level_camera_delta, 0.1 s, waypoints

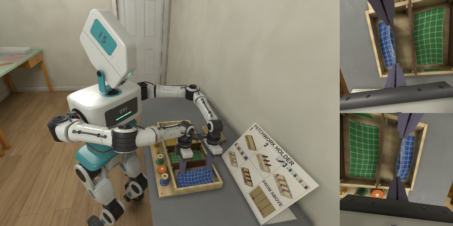R 116 739 605, 3 99 -12, 22 -12 -97, 2. L 262 739 638, 3 99 -12, -22 12 97, 2. Base. Camera 803, 4 53 84, 100 -7 0

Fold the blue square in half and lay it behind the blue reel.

R495515515501500500499 L495515515502500501501 B500500500
